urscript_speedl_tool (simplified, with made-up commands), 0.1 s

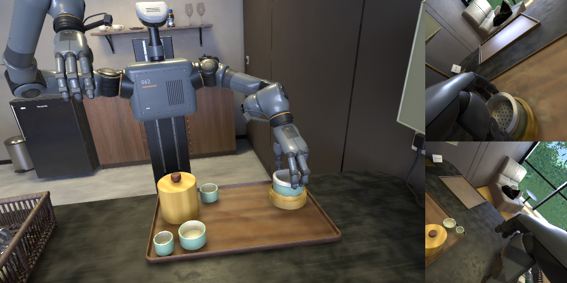R -302 91 603, 0 100 0, 29 0 -96, 96, tips 17 -13 122, 29 106 123, 6 107 125, -18 107 121. L 182 366 619, 3 100 2, -30 -1 96, 77, tips 16 -1 124, 28 -94 125, 6 -94 125, -14 -43 56. Camera 453, -3 38 93, 100 7 0

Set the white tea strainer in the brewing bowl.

right: speedl(in_tool([0.000, 0.000, 0.000, 0.00, 0.00, 0.00]), a=5)
right: rq_move(0)
right: set_thumb([0.000, 0.000, 0.000])
right: set_index([0.000, 0.000, 0.000])
right: set_middle([0.000, 0.000, 0.000])
right: set_ring([0.000, 0.000, 0.000])
left: speedl(in_tool([0.000, 0.000, 0.000, 0.00, 0.00, 0.00]), a=5)
left: rq_move(46)
left: set_thumb([0.000, 0.000, 0.000])
left: set_index([0.000, 0.000, 0.000])
left: set_middle([0.000, 0.000, 0.000])
left: set_ring([0.000, 0.000, 0.000])
